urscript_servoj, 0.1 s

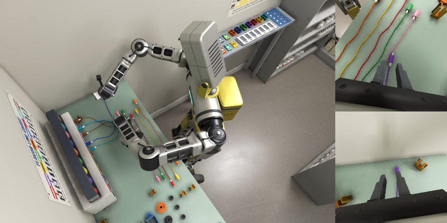R joints 98 21 -125 73 -111 76 -63, 602 -251 101, 35 -52 -78, -84 -55 0, 25. L joints 95 15 -118 85 -73 88 19, 398 113 70, -30 31 -90, 72 69 0, 25. Torso joints 458. Base. Camera 349 559 1277, -11 -47 -88, -99 14 5
servoj([1.7131, 0.3598, -2.1804, 1.2657, -1.9331, 1.3182, -1.1081]) # right
rq_move(197) # right
servoj([1.6647, 0.2603, -2.0542, 1.4904, -1.2740, 1.5409, 0.3340]) # left
rq_move(197) # left
set_torso([0.458])
set_base([0.000, 0.000, 0.0000])

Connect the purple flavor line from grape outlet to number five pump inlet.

servoj([1.6531, 0.3323, -2.1906, 1.1774, -1.9210, 1.3497, -1.0375]) # right
servoj([1.6662, 0.2618, -2.0538, 1.4929, -1.2751, 1.5406, 0.3325]) # left
